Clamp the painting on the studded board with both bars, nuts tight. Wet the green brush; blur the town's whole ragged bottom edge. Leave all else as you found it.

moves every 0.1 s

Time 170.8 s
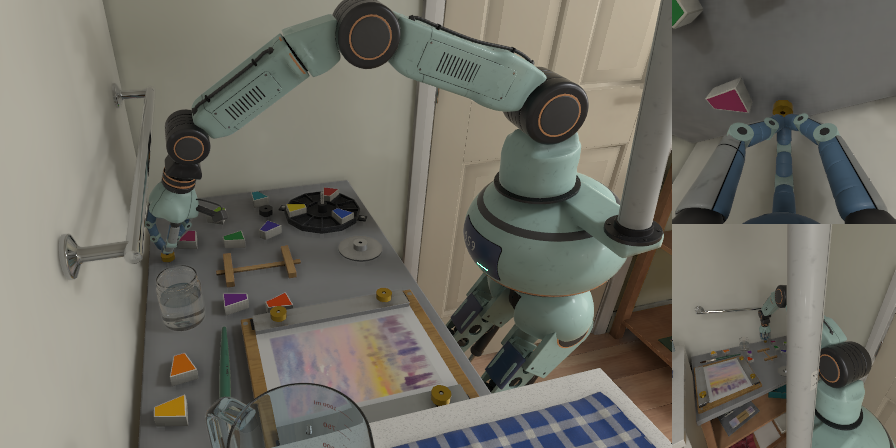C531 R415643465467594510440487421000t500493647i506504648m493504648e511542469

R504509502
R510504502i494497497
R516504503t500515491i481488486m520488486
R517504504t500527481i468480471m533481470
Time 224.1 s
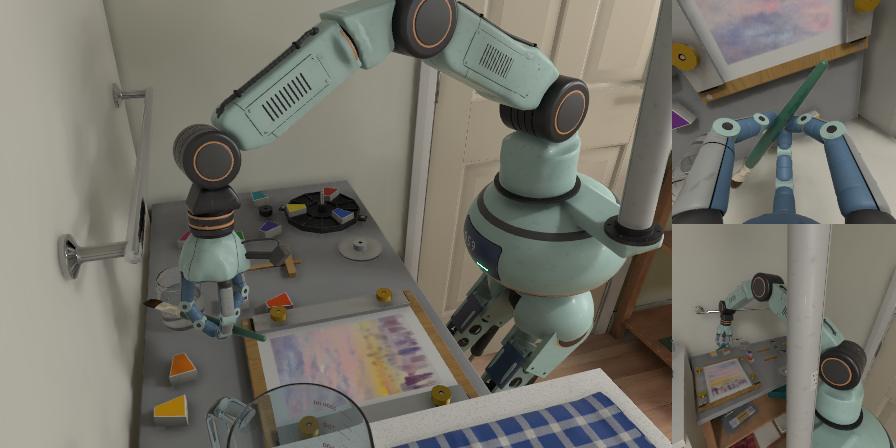C531 R457629388499598481449483416007t500482647i506505643m493505643e526532442

Ri498489497m502489497
hold
hold
R500492500
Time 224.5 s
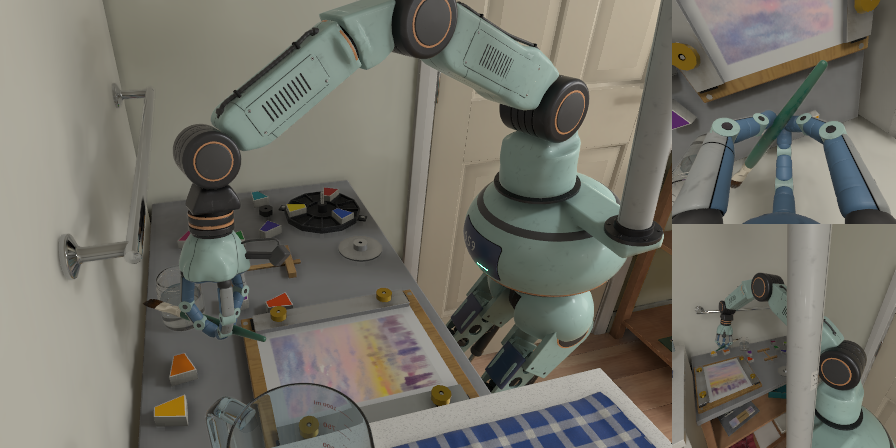C531 R457629388499598481449483416007t500482647i507504643m493504644e525532442

R500482501t500520489i499489496
R500470502498500500500
R501461505496501500500
R502456509493504499500
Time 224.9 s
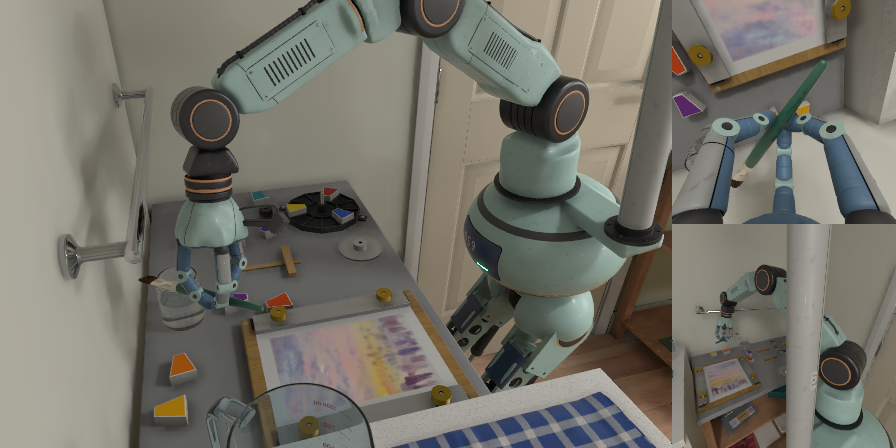C531 R457615390498597477448480417007t500482647i507504643m493504644e528526445

R503456514490505498500
R502458519485507497500i500489497
R502461523481509496500
R500467526478510494500
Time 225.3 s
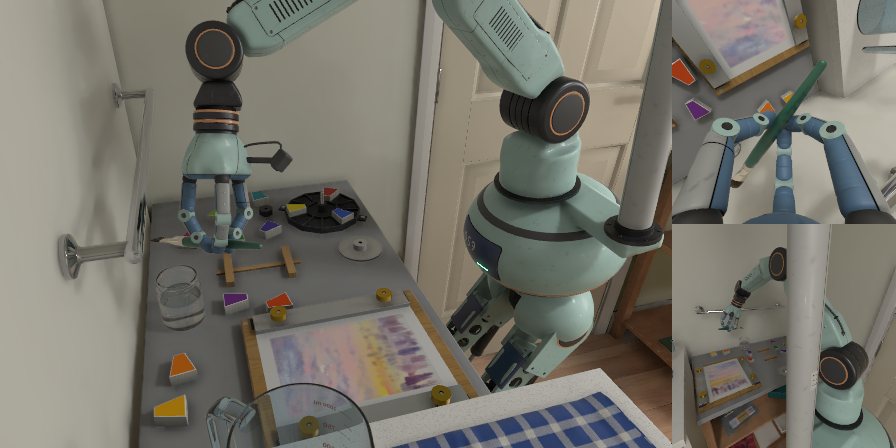C531 R459597398498589454437464431007t500482647i507504643m493504643e534512457

R498474526477510493500
R496480525477509493500
R494483524477509492500
R492486523477508491500
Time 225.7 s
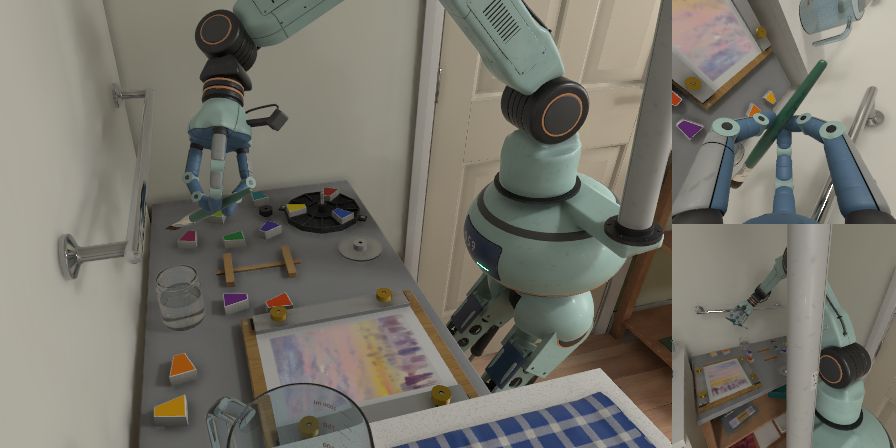C531 R457588408499568427424452456007t500482647i507504643m493504643e536508469

R491489522476507491500
R488493520476507490500
R487495519477506489500
R485497518477504489500
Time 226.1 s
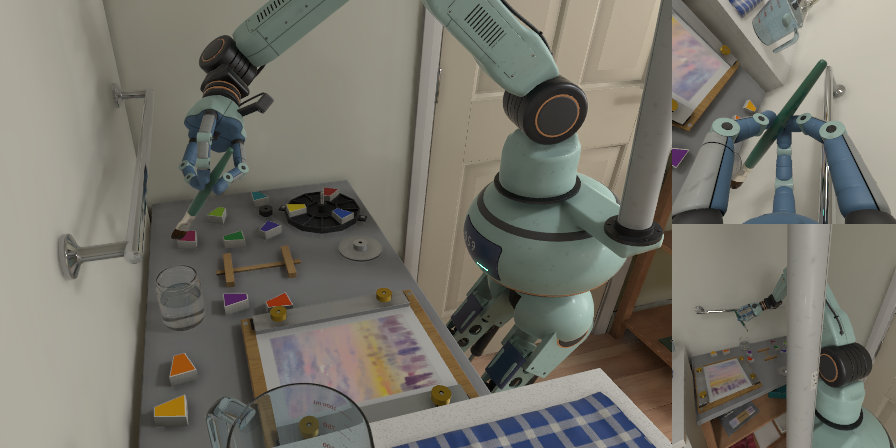C531 R453584415498543410414453479007t500482647i507504643m493504643e529513476

R483499517477503489500
R481502516477503489500
R482504513478502490500
R486505509483501492500
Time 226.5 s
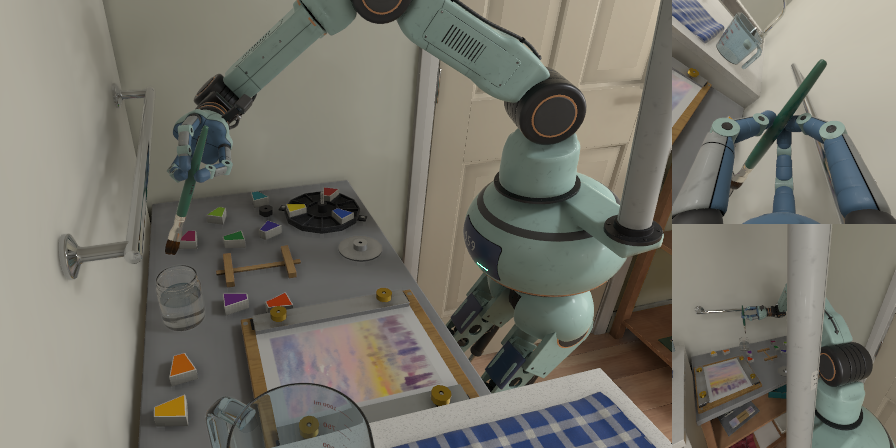C531 R444583422498508400407464499007t500482647i507504643m493504643e518526482

R490506505489500494500
R495505502494500497500
R499502501
hold
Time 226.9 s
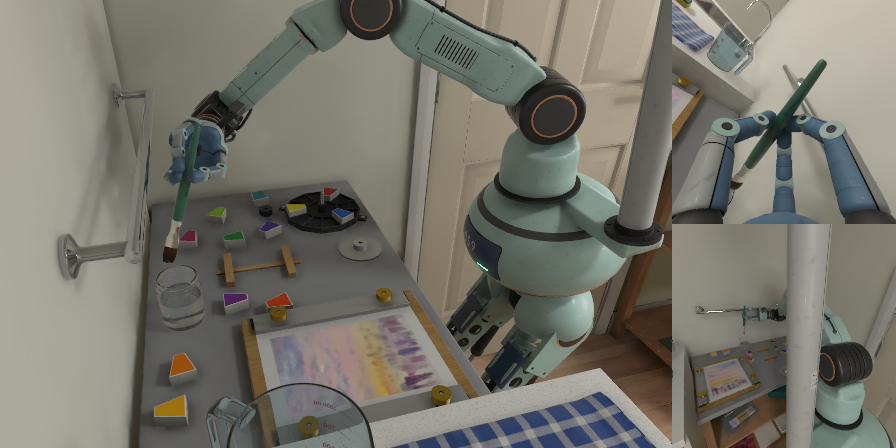C531 R442584423498500400405468501007t500482647i507504643m493504643e514533483

hold
hold
R500507500
R500515500
R500525500
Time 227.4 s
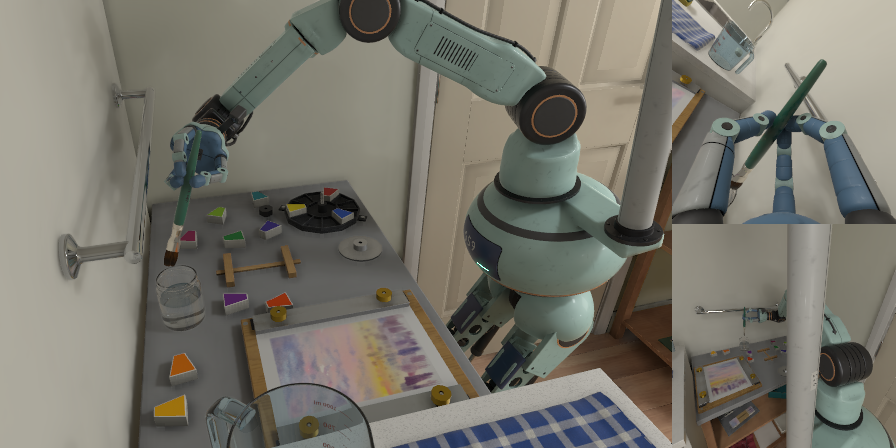C531 R443586423498501400405468501007t500482647i507504643m493504643e513535483

R500533500
R500536500
R500536500
R500528500
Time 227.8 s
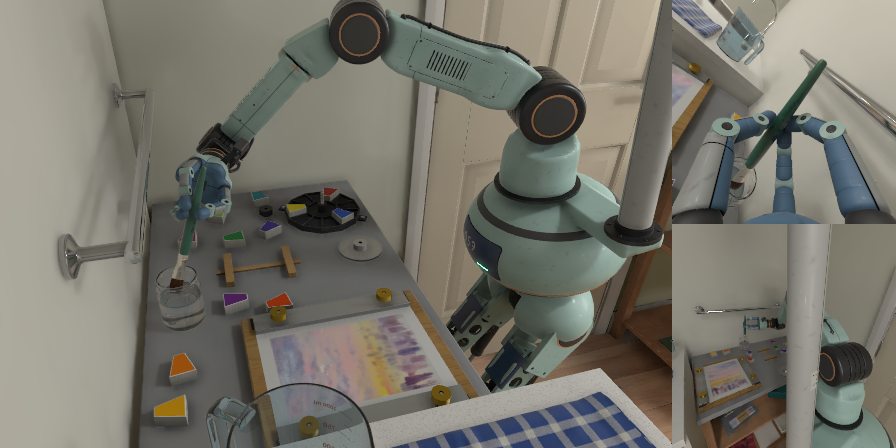C531 R443602423499500400405468501007t500482647i507504643m493504643e509544483

R500518500
R500509500501500500500
R500503500
hold
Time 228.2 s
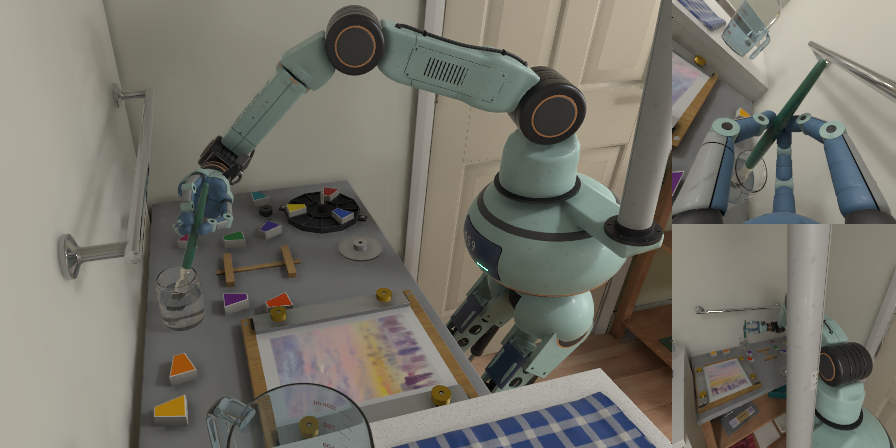C531 R443607423499501400405468501007t500482647i507504643m493504643e508548483

hold
R500492500
R500481500
R500467500
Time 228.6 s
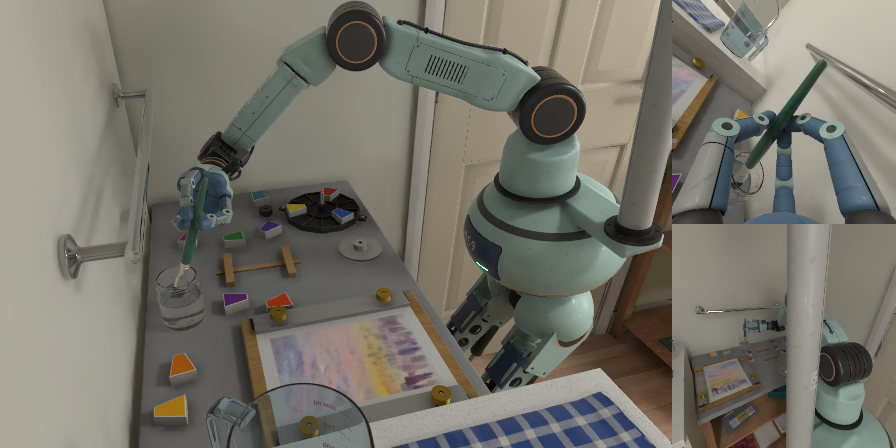C531 R443604423499501400405468501007t500482647i507504643m493504643e509545483

R501457500
R502456501
R503463500500500499500
R511475497501500499500
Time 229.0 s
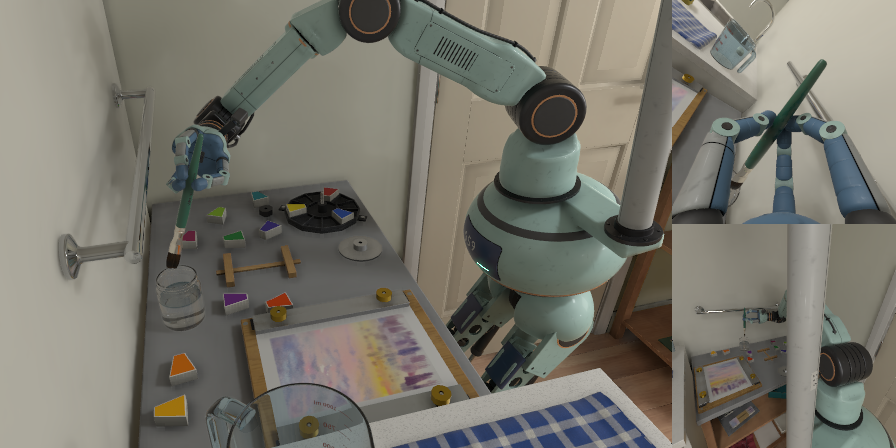C531 R443586423498501400405468501007t500482647i507504643m493504643e514533483

R522487494503499498500
R536493491506499497500
R547496489508499497500
R553498487508499497500
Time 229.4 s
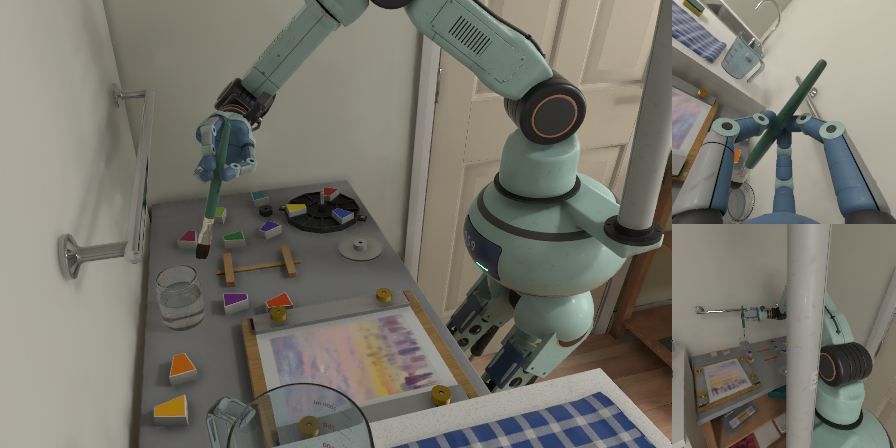C531 R455582420499508400404471499007t500482647i507504643m493504643e524518481

R556501486509498496500
R556503486510498495500
R556504485510498496500
R556506485510499496500
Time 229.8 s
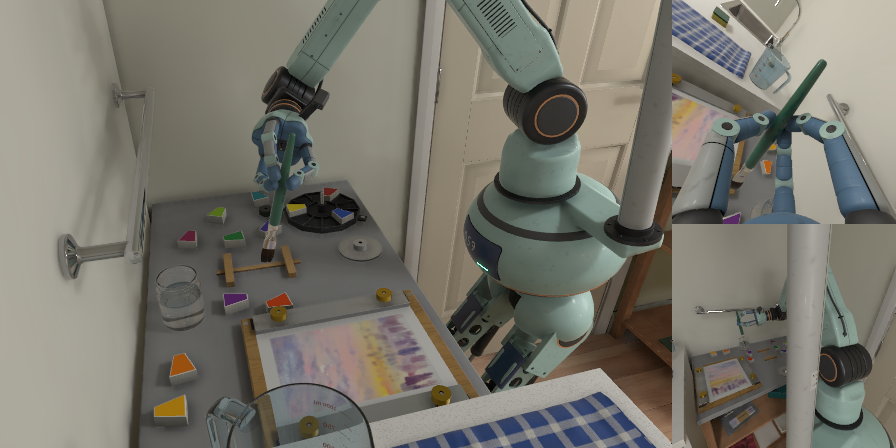C531 R479583414501521402403478495007t500482647i507504643m493504643e539504477

R556508486510499496500
R555510486509498496500
R554512486509498496500
R552516487509499496500
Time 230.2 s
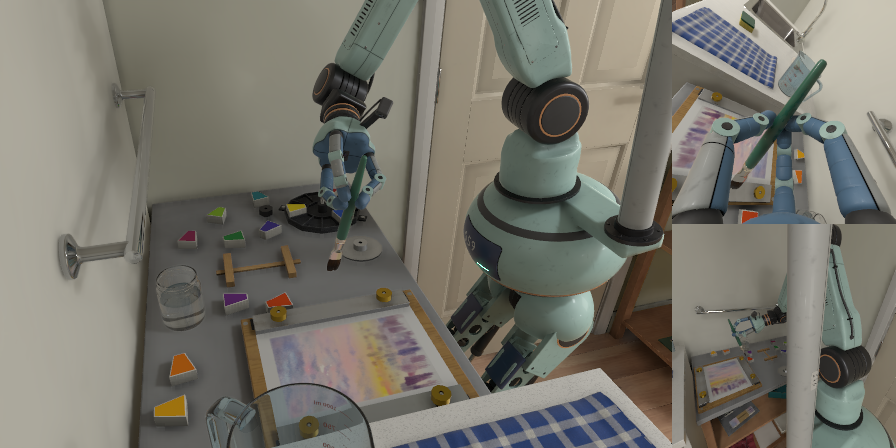C531 R504587408503534406402484491007t500482647i507504643m493504643e553494474

R550521487509500496500
R543527489508500496500
R533531492506499497500
R520528495504499498500
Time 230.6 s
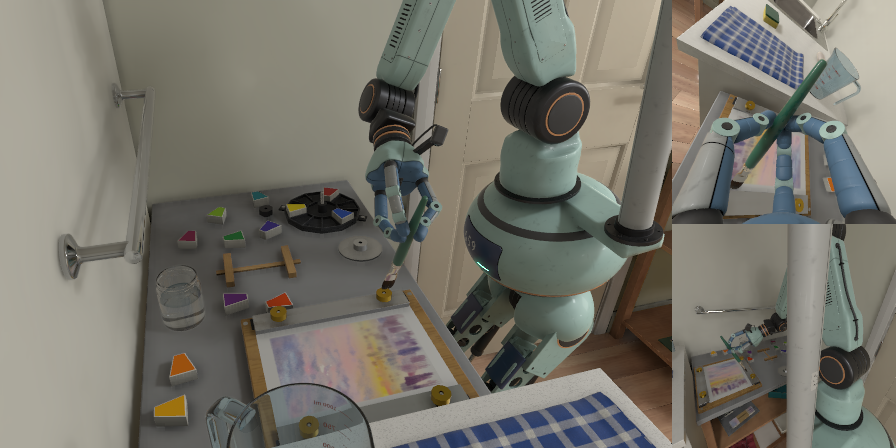C531 R526599402506545411401491489007t500482647i507504643m493504643e558493471

R509521497
R504511499
R501503500
hold
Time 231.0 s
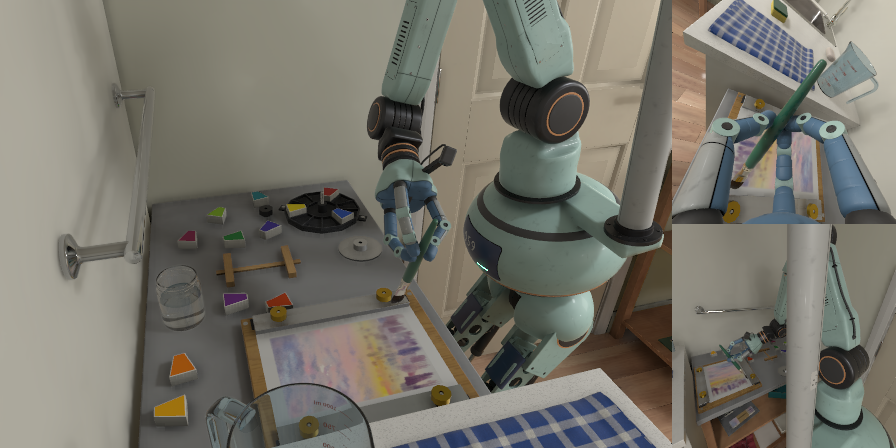C531 R529605402507547412401492488007t500482647i507504643m493504643e554495469

hold
hold
R500506498
R500511496
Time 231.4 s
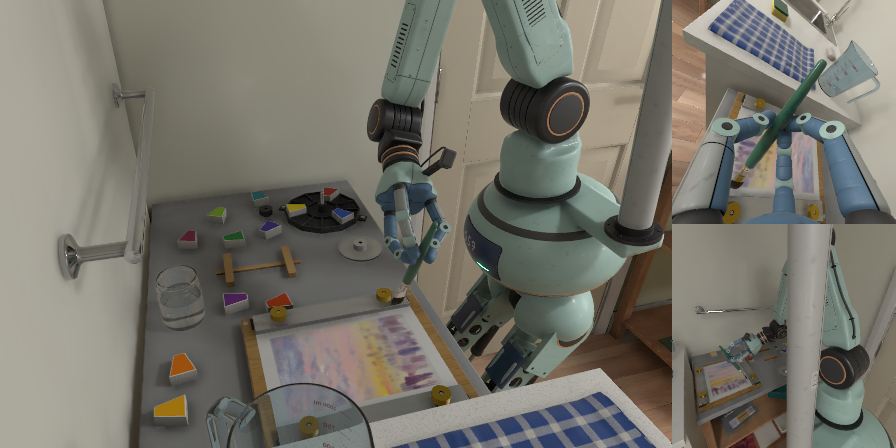C531 R529606401507547412401492488007t500482647i507504643m493504643e553495468

R500512495
R501511495
R501509496501500500500
R501507496
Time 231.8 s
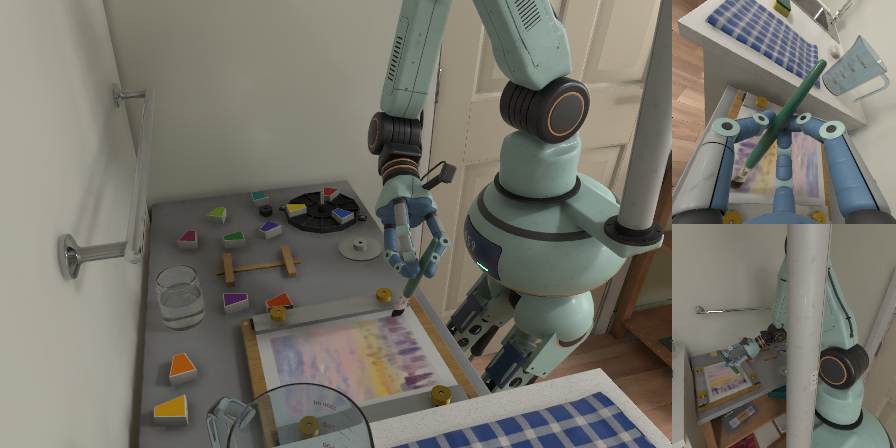C531 R529611399507547412401492488007t500482647i507504643m493504643e549498466

R503504491
R504501485
R505500480
R507500478
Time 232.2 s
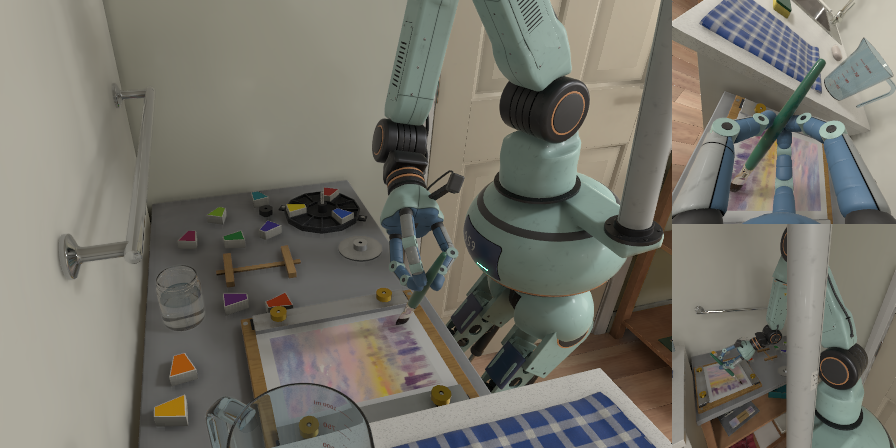C531 R531612392507548412401492488007t500482647i507504643m493504643e549499462

R507500476
R507500477
R507499476
R507499476
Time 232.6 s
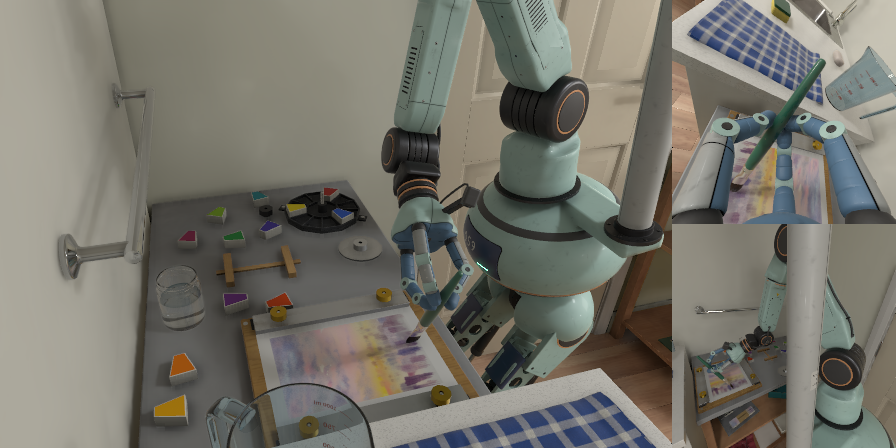C531 R534612382507548412401492488007t500482647i507504643m493504643e551500457

R507500476
R507500477499500500500
R506500477
R506500477
